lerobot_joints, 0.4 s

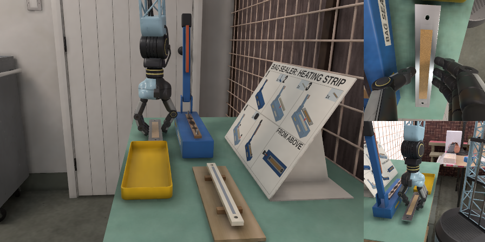R joints -8 69 5 102 -25 10 -105, 643 119 791, 0 0 -100, -76 65 0, 41, tips 0 -33 176, 30 31 178, 0 31 178, -30 31 178. Torso joints 734. Camera -19 -658 1094, 69 67 -27, 70 -71 2
{"j1.pos": -7.8, "j2.pos": 68.7, "j3.pos": 4.5, "j4.pos": 102.3, "j5.pos": -25.2, "j6.pos": 10.2, "j7.pos": -105.4, "grip.pos": 27, "thumb_x.pos": 0.0, "thumb_y.pos": -32.9, "thumb_z.pos": 175.8, "index_x.pos": 30.3, "index_y.pos": 30.9, "index_z.pos": 178.3, "middle_x.pos": 0.0, "middle_y.pos": 31.1, "middle_z.pos": 178.1, "ring_x.pos": -30.3, "ring_y.pos": 31.2, "ring_z.pos": 178.0, "t1.pos": 733.5}

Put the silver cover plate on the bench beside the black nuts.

{"j1.pos": -7.8, "j2.pos": 68.8, "j3.pos": 4.4, "j4.pos": 102.2, "j5.pos": -25.3, "j6.pos": 10.1, "j7.pos": -105.4, "grip.pos": 32, "thumb_x.pos": 0.0, "thumb_y.pos": -37.6, "thumb_z.pos": 175.9, "index_x.pos": 30.3, "index_y.pos": 35.8, "index_z.pos": 178.3, "middle_x.pos": 0.0, "middle_y.pos": 35.9, "middle_z.pos": 178.1, "ring_x.pos": -30.3, "ring_y.pos": 36.0, "ring_z.pos": 177.9, "t1.pos": 733.3}
